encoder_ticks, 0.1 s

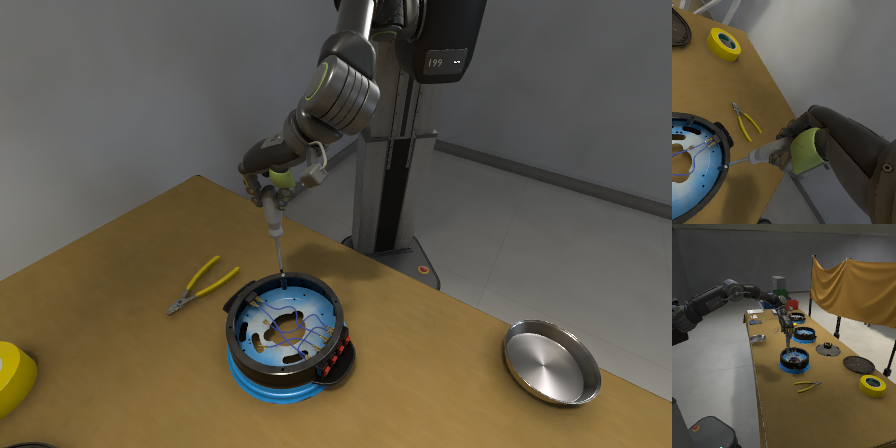R joints 122 22 -7 54 136 83 -71, 482 -450 266, -14 3 -99, -50 -86 4, 18, tips 19 32 113, 25 65 113, 9 66 114, -12 41 61, -26 46 51. Torso joints 832. Camera 909 -435 579, -73 16 -66, 20 98 2
3434,2303,1974,2667,3594,2994,1238,18,19,32,113,25,65,113,9,66,114,-12,41,61,-26,46,51,832

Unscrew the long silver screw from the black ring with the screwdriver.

3439,2304,1973,2679,3592,2989,1243,3,23,70,92,23,46,107,6,47,106,-12,41,61,-26,46,50,832
